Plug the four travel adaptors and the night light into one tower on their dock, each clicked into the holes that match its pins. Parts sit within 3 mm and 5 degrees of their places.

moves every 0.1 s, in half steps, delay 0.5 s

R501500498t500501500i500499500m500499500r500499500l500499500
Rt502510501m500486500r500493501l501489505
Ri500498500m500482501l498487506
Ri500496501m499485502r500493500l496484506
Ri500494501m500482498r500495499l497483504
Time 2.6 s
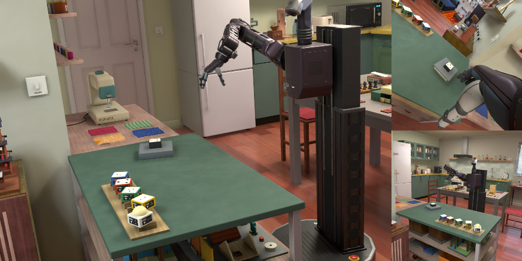C515 R511590789500600500403500475081t513490603i518589604m503590605r489590602l476588586e546535861

Ri500494500m500483496r500496499l499483503
Ri500495500m501483496l502484501
Ri500497500m501484494l504485499
Rm501485492l505485498
Rm500485491l506486496
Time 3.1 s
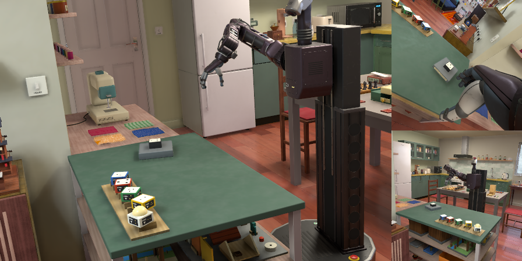C515 R511590789500600500403500475065t514500604i518584605m503571607r490581603l473570593e546535861

Rm500487490l506486495
Rm500488489l505487494
Rm501489489l505488493
Rm500490488l504489492
Rm501493489l503492493
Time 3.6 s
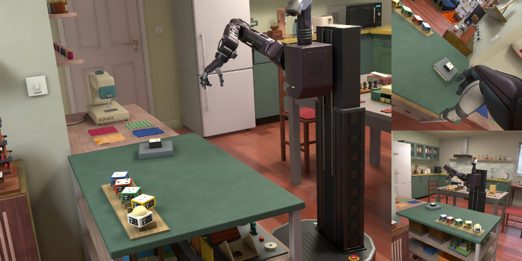C515 R511590789500600500403500475049t515500604i518579605m504544596r490579602l478546592e546535861

Rm500496491l502495494
R503498497m500499493l501497495
Rm500501494l501498496
Rm500501495l501498496
Rm500501497l501499496
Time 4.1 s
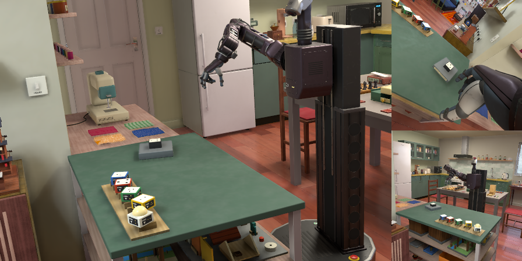C515 R511590789500600500403500475041t515500604i518579605m504528579r490579602l486528582e546535861

Rl500499496
Rl500499496
Rl500499496
Rl500499496 B502502505
Rl500500496 B506505514
Rl500500496 B510509524
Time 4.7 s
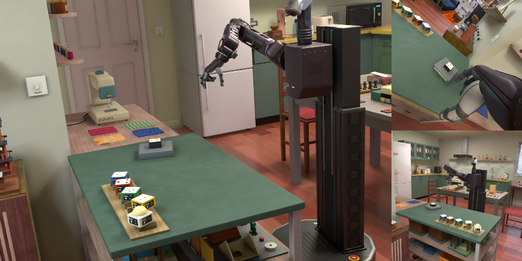C515 R511590789500600500403500475041t515500604i518579605m505528569r490579602l487523572e546535861

Rl500500496 B514513534
Rl500500496 B517517542
Rl500500496 B521521551
R501500496l500501496 B524524559
Rl500501496 B526526565
Rl499501496 B528529572
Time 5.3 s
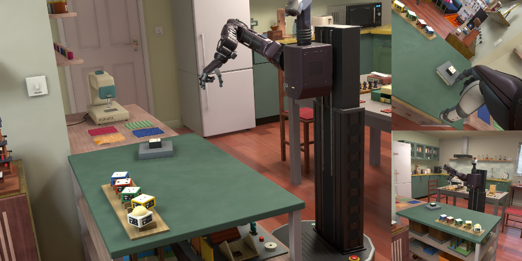C515 R509590778500600500405500470041t515500604i518579605m505528569r490579602l487523566e539535852

Rl499501496 B530531577
Rl499501496 B532533581
Rl499502496 B532534583
Rl499502496 B533535585
Rl499502496 B534536587
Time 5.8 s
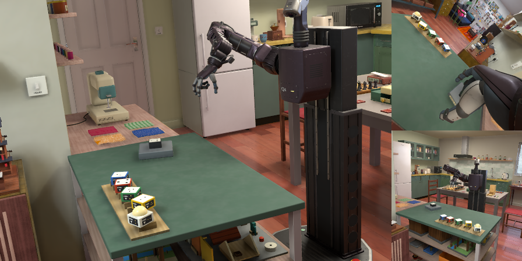C515 R503590738500600500413500450041t515500604i518579605m505528569r490579602l487524559e518535817

Rl499502496 B534536587
Rl499502496 B533535586
Rl499502497 B532533582
Rl499503497 B531532579
Rl499503497 B529530574
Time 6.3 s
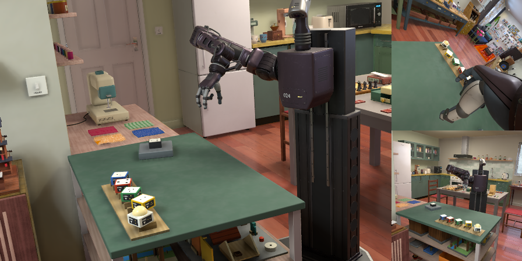C515 R511590682500600500432500427041t515500604i518579605m505528569r490579602l485526553e501535761

Rl499503497 B527528569
B525525562
B522522554
B518518545
B515514537
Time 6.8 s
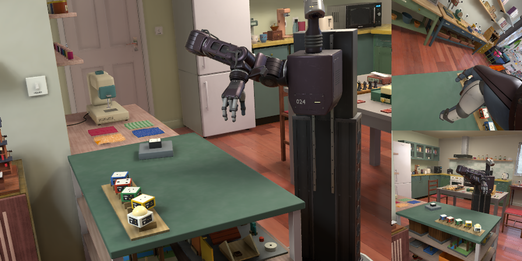C515 R534590632500600500456500410041t515500604i518579605m505528569r490579602l483530547e502535706

B511511528
B508507519
B504504509
hold
hold
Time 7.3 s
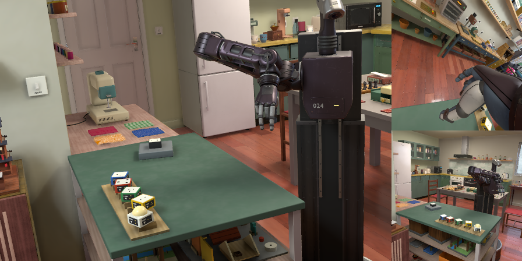C515 R556590605500600500473500404041t515500604i518579605m505528569r490579602l483532545e510535671

hold
hold
hold
R503502499
R502512501e499514502
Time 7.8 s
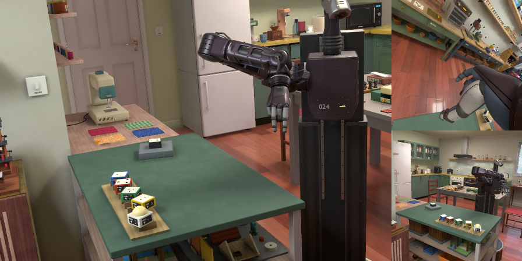C515 R560590600500600500476500403041t515500604i518579605m505528569r490579602l483532545e513535665

R502530501e499532502
R502546501e499548502
R502556501e498554499
R502558501e496554499
R502550501e498548499
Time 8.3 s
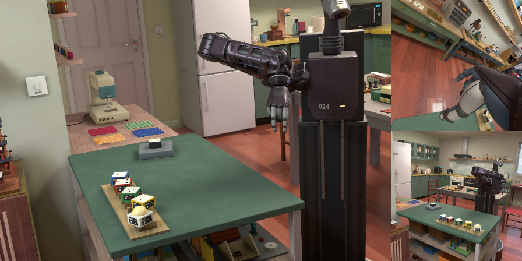C515 R560591600500600500476500403041t515500604i518579605m505528569r490579602l483532545e513536665

R502544501e500544500
R502540501e499542502
R502532501e500540504
Re502526505
hold
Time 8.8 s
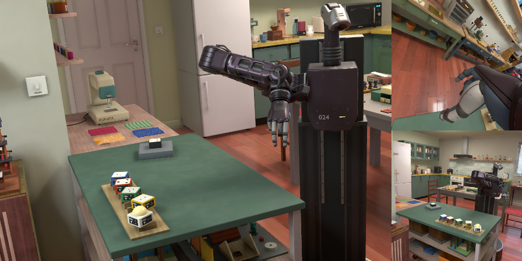C515 R560604600500600500476500403041t515500604i518579605m505528569r490579602l483532545e513548664

hold
R504500500
hold
hold
R487502499500504500500
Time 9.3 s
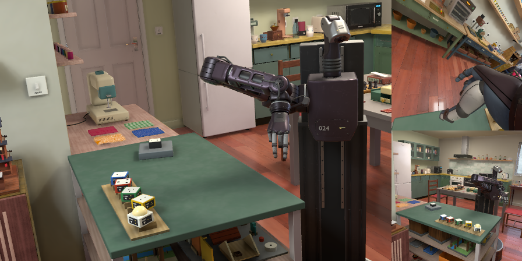C515 R560610600500600500476500403041t515500604i518579605m505528569r490579602l483532545e513555665

R471504497500508500500
R445508492500516500500
R423512487500522500500
R403516486500530500500
R390518485499532502500e479532533
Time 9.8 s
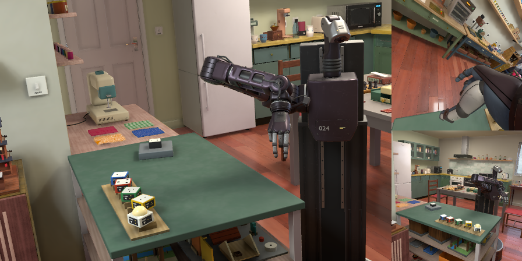C515 R559610600500600500476500403041t515500604i518579605m505528569r490579602l483532545e513555665

R385518487499534502500
R383518491499536502500
R385520498500538500500
R386522505499538502500
R387522514499540502500e490524526
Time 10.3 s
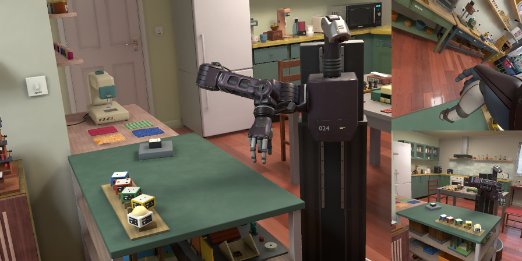C515 R540614597501600500457501410041t515500604i518579605m505528569r490579602l483532545e507563672

R387522520501540503500e491522524
R387520525499542502500e491524522
R388522529499542502500e493522519
R391524531499542502500
R393522532499542502500
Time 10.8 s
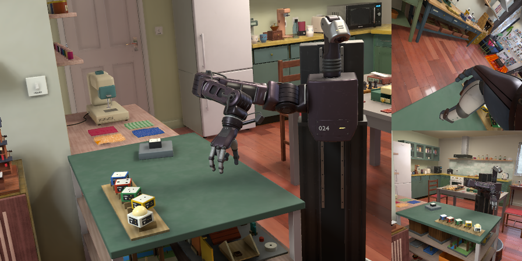C515 R511619597501600500431500428041t515500604i518579605m505528569r490579602l483532545e504570679

R394522534499542502500
R394520536500542500500
R393522538502542501500
R394522536501542503500
R397522537501540503500e501516477
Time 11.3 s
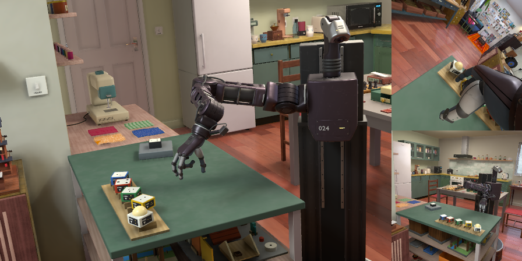C515 R483625604501600500410500456041t515500604i518579605m505528569r490579602l483532545e502575683

R397522537499540502500
R406524537499538502500
R419524531499532502500
R445526519499522502500
R470526510499512502500
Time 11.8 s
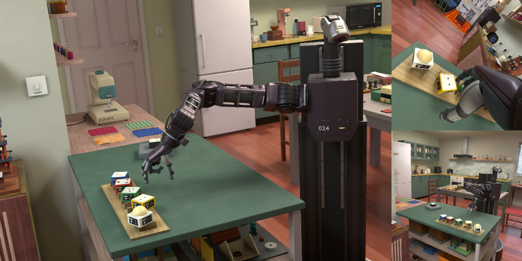C515 R456630613501600500400501491041t515500604i518579605m505528569r490579602l483532545e502579680

R490518503499506502500
hold
hold
hold
hold
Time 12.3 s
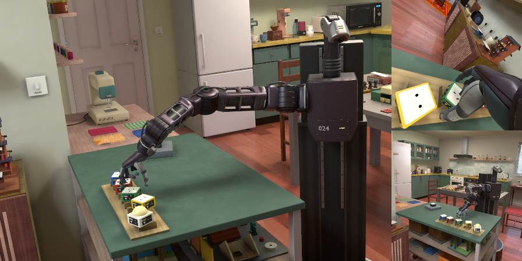C515 R438637620501600500401501514041t515500604i518579605m505528569r490579602l483532545e503582671

R492496503
R483494511500502500500
R483494521500504500500
R492496527
R498496521
R501496509500502500500
hold
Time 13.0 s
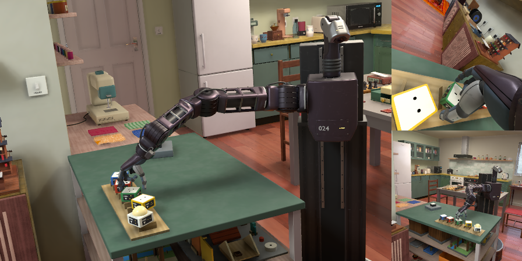C515 R436638621500600500401500515041t515500604i518579605m505528569r490579602l483532545e503583669

hold
R504500501
hold
hold
R501510503
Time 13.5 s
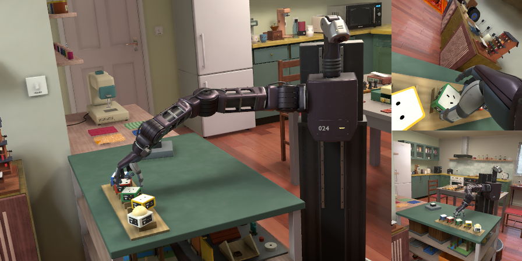C515 R434637625501600500402501518041t515500604i518579605m505528569r490579602l483532545e502583672

R501522503
R501536503
R502540501e498530495
R502536501e500528496
R502530501e501520496
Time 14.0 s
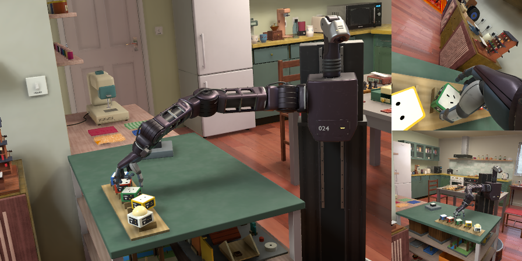C515 R434638625501600500402501518041t515500604i518579605m505528569r490579602l483532545e502584672

R504516501e503506493
Re501500498
Rm500501502
R502502501m501501503
Rm501502504
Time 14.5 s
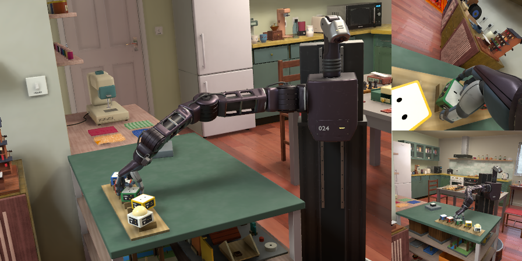C515 R434646625501600500402501518041t515500604i518579605m505528569r490579602l483532545e502589671

hold
Rt501510501i500493501m500502505r500493500
Rm499502505
Rt501510501i500493501r500493500
Rt500506500i500495500r500494500
Rt498506500m499502504
Ri500496500r500494500
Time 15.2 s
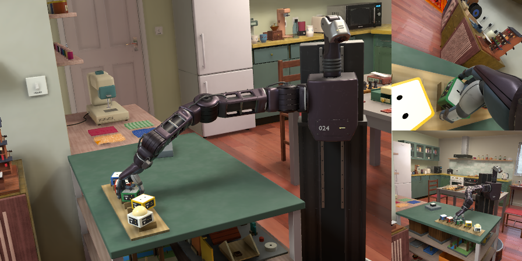C515 R434648625500600500402500518041t515500604i518579605m506528568r490579602l483532545e502589670

Rt498507500r500494500
Rt498509500m500501504r500493500
hold
Rm501501504
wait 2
R502488501
R502468501
R505438508499494502500r500496499
R512418524501486503500m500501502r501495499
R521424545500474500500r501494499
R527446562500464500500m500500499r501494499
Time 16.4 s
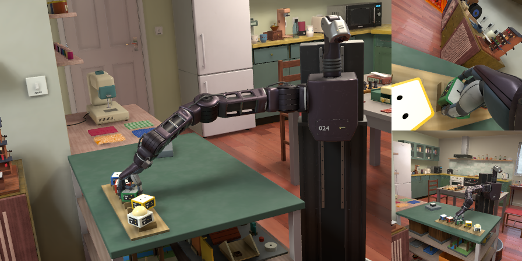C515 R434647625500600500402501518030t514507605i518572606m505527569r489571602l483532545e502588671

R530472572500458500500i500495500
R530486572500458500500t500509500
R530492572500458500500
R530494572500458500500
R530494572500456500500
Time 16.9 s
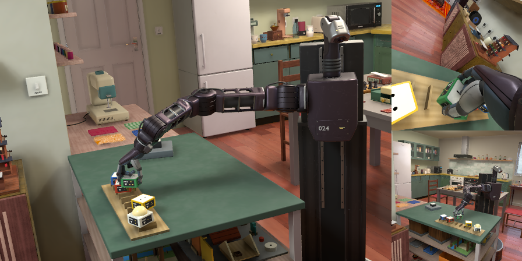C515 R436633630500600500400500506031t514507605i518573606m505528572r490569602l483532545e500585688

R531494570501456498500
R531494570501456498500e531522570
R531494570502458501500e535506571
R530494572502458501500e535502565
R531492570500456500500e534506556
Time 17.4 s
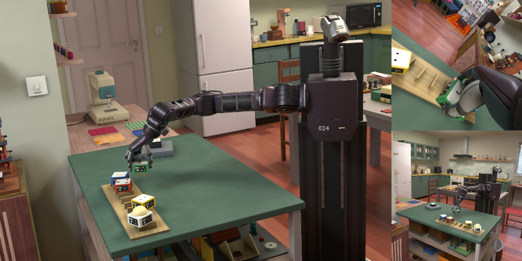C515 R443630648499600500405499470031t514507606i518572606m505528571r490568602l483532545e505597714

R529494569500456500500e534500552
R529494569500456500500e534490550
R530494572502458501500e535482548
R530494572503456499500e532480540
R529494569503456499500e529474535
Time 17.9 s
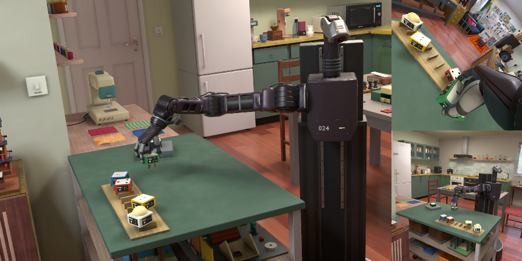C515 R451628666499600500422499438031t514507606i518572606m505528571r490568602l483532545e513600731

R530494567500456500500e525474529
R529492569500458500500e524472526
R531494570500458500500e521468523
R531494570502456501500
R530492567502456501500
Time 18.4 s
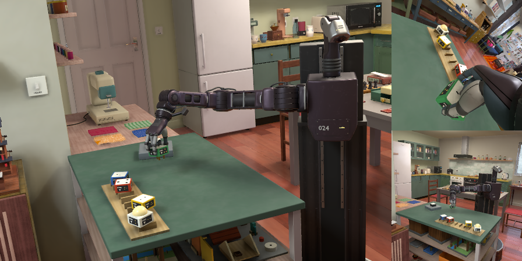C515 R458627684499600500450500413031t514507606i518572606m505528571r490568602l483532545e522597742

R527494564502458501500
R523496556501464498500e506432502
R519498544503472499500e505422498
R513498527502482501500e502446494
R508500512e501476496
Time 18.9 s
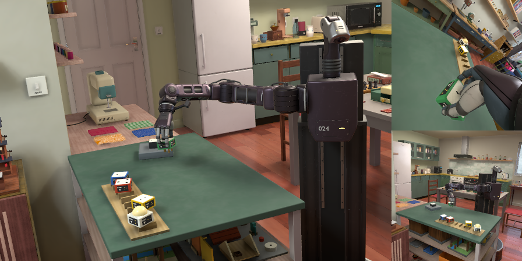C515 R465626702499600500485499401031t514507606i518572606m505528571r490568602l483532545e528592748

hold
hold
hold
hold
R501498496
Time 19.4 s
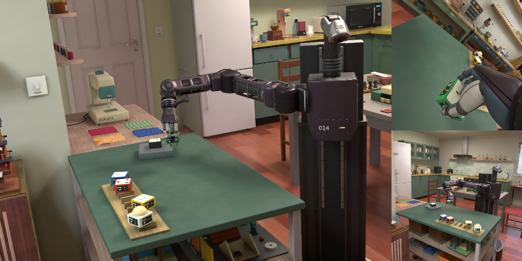C515 R469625713499600500509500400031t514507606i518572606m505528571r490568602l483532545e529579748

R500498494
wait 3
B499500500
B495496500
B485488500
B474478501
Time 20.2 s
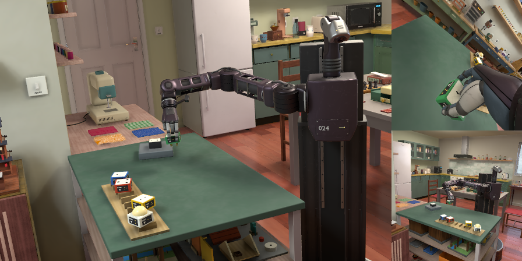C515 R469625713499600500509500400031t514507606i518572606m505528571r490568602l483532545e529578748

B464470501
B457464501
B451460501
B449458501
B449459501
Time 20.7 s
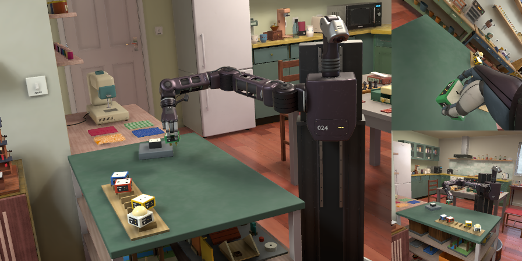C515 R466625718499600500509501400031t514507606i518572606m505528571r490568602l483532545e526579754

B452461501
B457465501
B465470500
B474478500
B484487500
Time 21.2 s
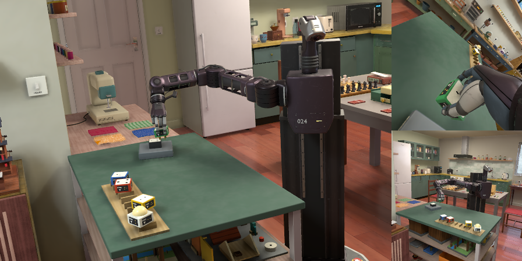C515 R452625747499600500510500400031t514507606i518572606m505528571r490568602l483532545e512578782

hold
hold
hold
hold
hold
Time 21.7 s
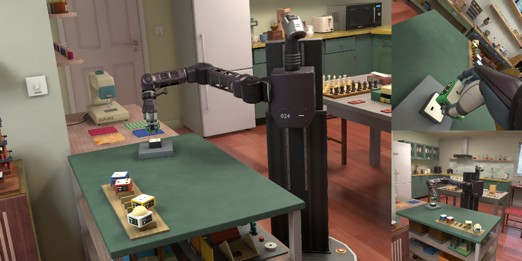C515 R442625766499600500510500400031t514507606i518572606m505528571r490568602l483532545e503578801

hold
hold
hold
hold
R503504499501496503500
